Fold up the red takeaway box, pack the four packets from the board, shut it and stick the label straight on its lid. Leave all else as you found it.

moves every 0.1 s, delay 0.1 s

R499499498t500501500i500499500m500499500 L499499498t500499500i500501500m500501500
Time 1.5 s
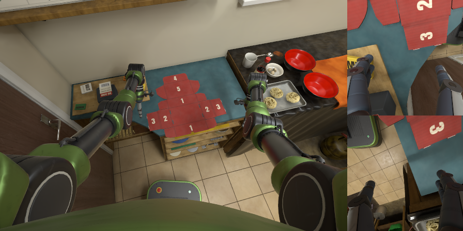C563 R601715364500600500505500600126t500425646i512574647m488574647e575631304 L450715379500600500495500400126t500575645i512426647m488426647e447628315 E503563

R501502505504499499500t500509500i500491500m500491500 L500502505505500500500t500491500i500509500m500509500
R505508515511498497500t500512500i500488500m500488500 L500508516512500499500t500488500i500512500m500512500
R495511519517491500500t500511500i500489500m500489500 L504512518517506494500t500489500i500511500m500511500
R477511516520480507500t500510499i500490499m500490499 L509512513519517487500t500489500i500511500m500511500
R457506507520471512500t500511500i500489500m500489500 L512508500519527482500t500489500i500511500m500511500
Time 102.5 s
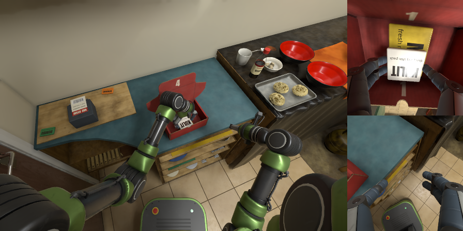C557 R577662334521585549592500461073t500454646i512544647m488544646e547656233 L513686360500600500590500543071t500544644i512457645m488457645e459650277 E500557

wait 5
L500499499t500496500i500503500m500504500
L500498499t500499500i500500501m500500501
L500497499t500502501i500498501m500498502
L500495499t500503502i500497501m500497502
L500483498t500504501i500497500m500497501
L500469498i500497500m500497500
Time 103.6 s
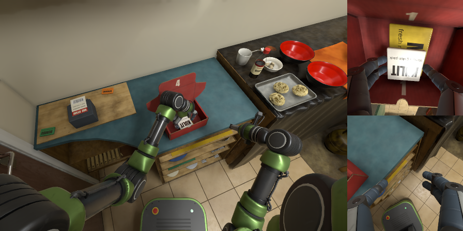C557 R577662334521585549592500461073t500454646i512544647m488544646e547656232 L513685360500600500590500543076t500547645i512454647m488453646e460650277 E500557

L500457497i500498500
L498454494t500496499i500505498m500505499
L487460481497501503500t500488489i500512489m500512489
L472470466495501506500t500487487i500513487m500513488
L456478459493499507500t500491494i500504498m500505497
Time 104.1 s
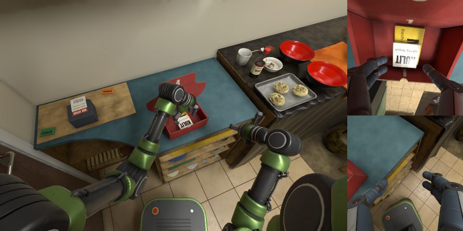C557 R577662334521585549592500461073t500454646i512544647m488544646e547656232 L513671358500600500590500543069t500544643i512458644m488458644e461649280 E500557

L445482460494496507500t500490498i500507499m500507499
L437483466494493506500t500498499i500501499m500501499
L433483472495491505500t500492496i500508495m500508496
L431484476496489503500t500487493i500511495m500511495
L430485479498488502500t500503497i500499496m500499496
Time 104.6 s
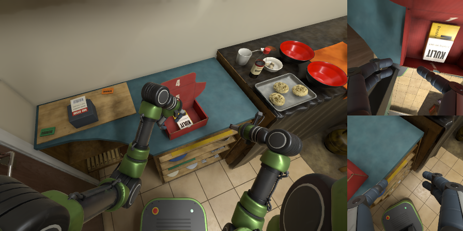C557 R577662334521585549592500461073t500454646i512544647m488544646e547656233 L489662343492599491587511548043t500530633i512470635m488469636e453653271 E500557

L429485481499486501500t500502497i500500497m500500496
L428486482499485501500t500510500i500493499m500493498
L427487483500483500500
L427489485501482500500t500504501
L426491488502481499500
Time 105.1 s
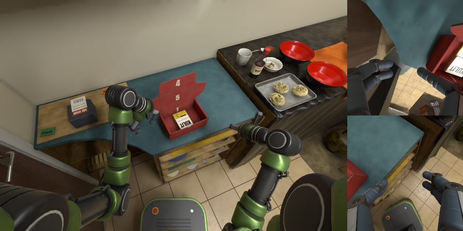C557 R577662334521585549592500461073t500454646i512544647m488544646e547656233 L462657336494599489575512565048t500533630i512468632m488468632e445655264 E500557

L426493490502479499500
L425495493502478499500
L425497496503477499500
L425501500503478499500
L425504503504478499500
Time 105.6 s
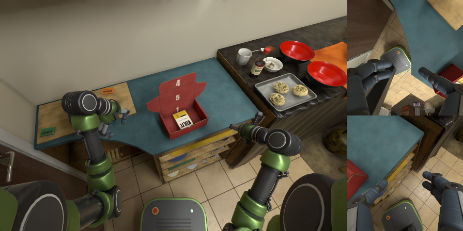C557 R577662334521585549592500461073t500454646i512544647m488544646e547656233 L433654333499600491554508584050t500534631i512467632m488467632e439655262 E500557

L426507506504478499500
L426509508504478499500
L427511510504479500500
L427513512503481500500
L428515513503482500500
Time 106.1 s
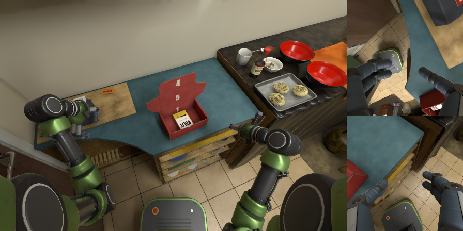C557 R577662334521585549592500461073t500454646i512544647m488544646e547656233 L404658336504600496527503596050t500534631i512467632m488467632e432654264 E500557

L428517514502482500500
L428519514502483500500
L429521514502484500500
L430522513501484500500
L431524514501485500500
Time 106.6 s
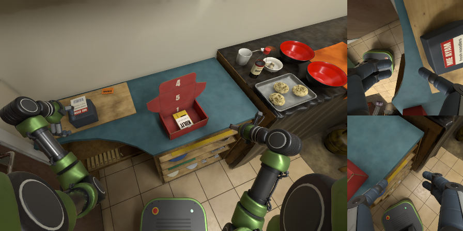C557 R577661334521585549592500461073t500454646i512544647m488544646e547656233 L376665342506600499505500600050t500534631i512467632m488467632e421651269 E500557

L431525514500485501500
L432527514500486501500
L433528514499487501500
L437528513498488501500
L454521510499491501500
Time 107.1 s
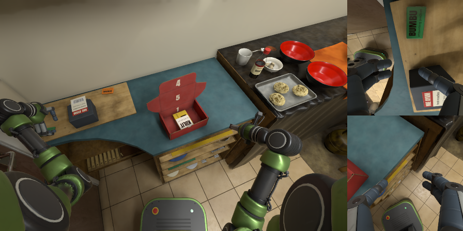C557 R577661334521585549592500461073t500454646i512544647m488544646e548656233 L349675347507600499485502599050t500534631i512467632m488467632e409644276 E500557

L474512505
hold
hold
L500499499500500501500
hold
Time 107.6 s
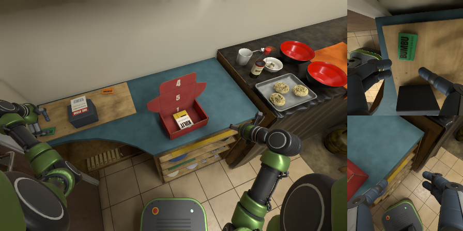C557 R577661334521585549592500461073t500454646i512544647m488544646e548656232 L340680349506600499479502598050t500534631i512467632m488467632e405642278 E500557

hold
L499501503496500513500
L496502504492501526500
L486499498488502536500
L476495491486502538500
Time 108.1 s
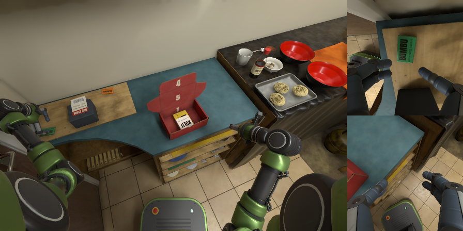C557 R578661334521585549592500461073t500454646i512544647m488544646e548656233 L339681350491599494479504598050t500534631i512467632m488467632e410644279 E500557

L477493489489502528500
L486495492494501516500
hold
hold
L500499499500500501500
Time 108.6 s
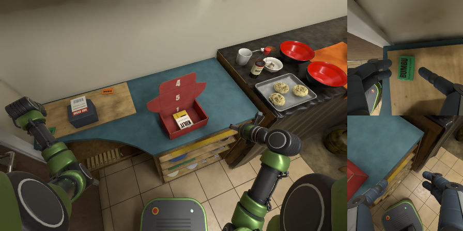C557 R577661334521585549592500461073t500454646i512544647m488544646e548656232 L331679347462591484479509597050t500534631i512467632m488467632e414646278 E500557

hold
hold
L501513498
L500526498
L500533497
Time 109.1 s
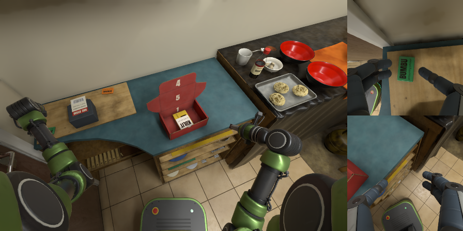C557 R577661334521585549592500461073t500454646i512544647m488544646e548656232 L331682347461591483479509597050t500534631i512467632m488467632e414646277 E500557

L500530498
L500520499
hold
hold
L501499499
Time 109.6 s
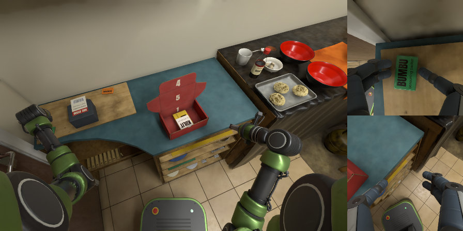C557 R577661334521585549592500461073t500454646i512544647m488544646e548656232 L331690347461591483479509597050t500534631i512467632m488467632e415647276 E500557

hold
Lt500495499i500505499m500505499
hold
Lm500505499
Lt500495499i500505499m500505499
Lt500494500i500506500m500505500
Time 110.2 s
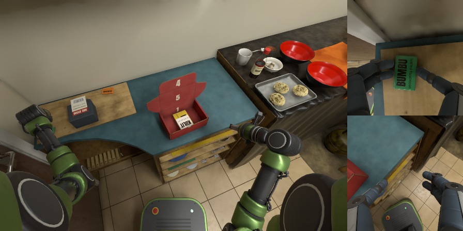C557 R577661334521585549592500461073t500454646i512544647m488544646e548656232 L331690347461591484479509597040t500529630i512472631m488472630e415647276 E500557

Lm500505500
Lt500501500i500505500m500499500
Li500505500m500499500
Li500505500
Lt500501500i500505500
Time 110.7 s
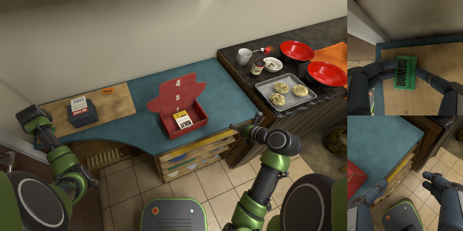C557 R577661334521585549592500461073t500454646i512544647m488544646e548656232 L331690347461591484479509597034t500528630i512480631m488473631e415647276 E500557

Li500505500
Li500505500
Li500505500
Li500505500
Li500505500
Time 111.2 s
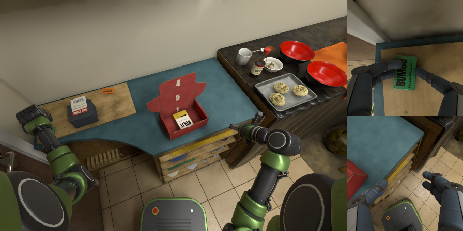C557 R577661334521585549592500461073t500454646i512544647m488544646e548656232 L331690347461591484479509597031t500528630i512487631m488473631e415647276 E500557

Li500505500
Li500505500
Li500506500
Lt500498499i500501499m500501500
Lt500497499m500502500
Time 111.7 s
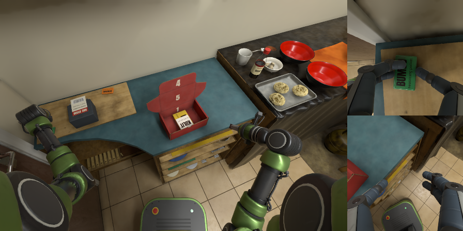C557 R577661334521585549592500461073t500454646i512544647m488544646e548656232 L331690347461591484479509597027t500527629i512493630m488473631e415647276 E500557

hold
L501498499i500500499m500502499
Lt500498500
L501497499i500501500
Lm500502500
hold
Lt500499499i500501500
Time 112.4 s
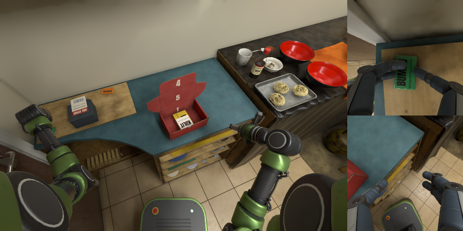C557 R577661334521585549592500461073t500454646i512544647m488544646e548656232 L331690347461591484479509597024t500525629i512494630m488474630e415647276 E500557

Lt500498499
hold
Lm500502499
hold
hold
Lm500503499
L502498499
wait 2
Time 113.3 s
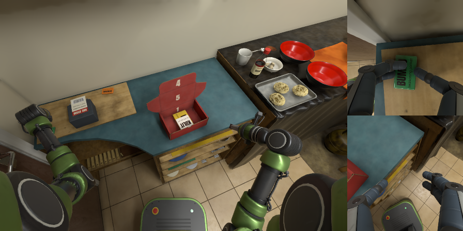C557 R577661334521585549592500461073t500454646i512544647m488544646e548656232 L331689347461591484479509597023t500525629i512494630m488474631e415647276 E500557

hold
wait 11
L511499503
L522499507
L532500511
L534499511
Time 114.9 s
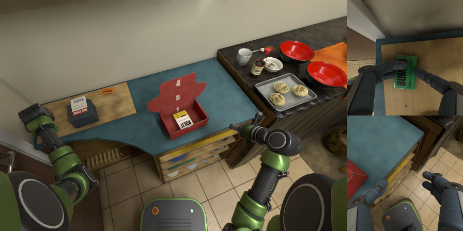C557 R577661334521585549592500461073t500454646i512544647m488544646e548656232 L336689349461591484479509597023t500525629i512494630m488474631e418648276 E500557

L526499508
hold
hold
hold
hold
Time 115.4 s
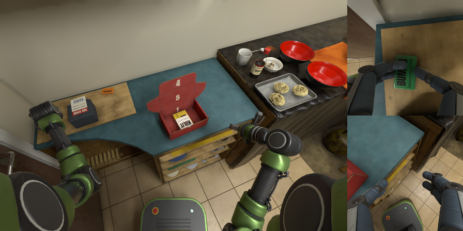C557 R577661334521585549592500461073t500454646i512544647m488544646e548656232 L342689351461591484479509597023t500525629i512494630m488474631e421649275 E500557

hold
L501497499t500499500m500502499
L501495499t500501500m500501500
Lt500502500i500498500m500498500
L500495499t500503500i500497500m500497500
L500491499t500508501i500486500m500491503
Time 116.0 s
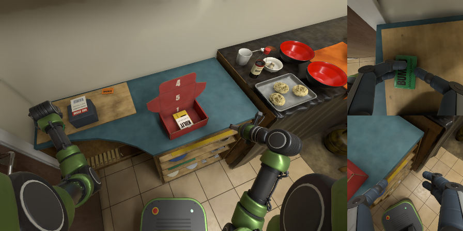C557 R577661334521585549592500461073t500454646i512544647m488544646e548656232 L343689351461591484479509597025t500526629i512494630m488474631e421649276 E500557

L501486499501500498500t500504500i500482501m500496500
L502485499505498489500t500509506i500477502m500491507
L504486498509497479500t500505504m500496504
L504484498513497470500t500502500m500499500
L504481498515498468500m500503496
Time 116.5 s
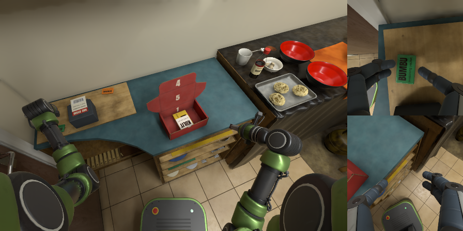C557 R577662334521585549592500461073t500454646i512544647m488544646e547656232 L343685351474596488478506597051t500536633i512470632m488464636e416647276 E500557

L504483498511499476500t500499498
L503489499507499486500
hold
hold
hold
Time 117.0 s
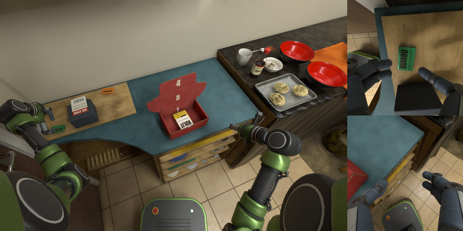C557 R577661334521585549592500461073t500454646i512544647m488544646e548656233 L345680351499600500477500597050t500534631i512468632m488467632e411645277 E500557

hold
L501513499
L501525500
L502533500
L501530500
